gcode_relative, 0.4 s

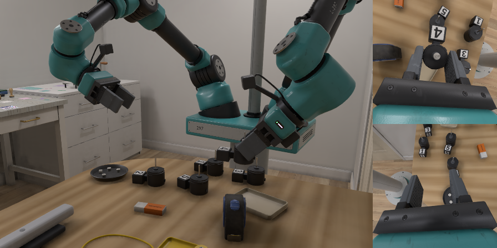R 692 -70 982, -22 82 -53, 96 26 1, 50. L 673 267 920, 18 -67 -72, -97 -25 -1, 41. Camera 1266 506 1122, -81 -54 -24, -55 83 0

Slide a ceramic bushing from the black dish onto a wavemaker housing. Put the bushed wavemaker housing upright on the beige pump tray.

T1 G91 G1 X0.0 Y-0.3 Z0.3
T2 G91 G1 X0.8 Y45.8 Z-27.5 A0.0 B0.0 C0.0 S31.0
